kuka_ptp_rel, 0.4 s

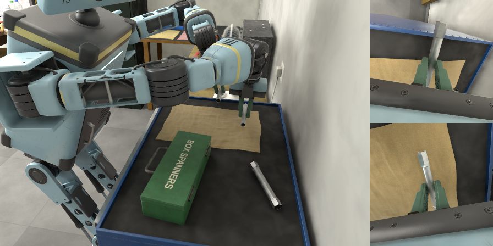R joints 118 -2 -94 53 98 -91 -32, 577 29 67, 0 1 -100, 100 -5 0, 15. L joints 127 44 -101 119 82 -81 -17, 484 181 71, 32 1 -95, 95 -4 32, 16. Torso joints 450. Base. Camera 531 -815 545, -15 83 -53, 98 18 0

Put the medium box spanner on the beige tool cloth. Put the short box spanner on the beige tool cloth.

R: PTP_REL {A1 -0.97, A2 0.51, A3 -0.21, A4 1.64, A5 -0.70, A6 0.88, A7 1.08}
R: GRIP(0.0)
L: GRIP(0.0)
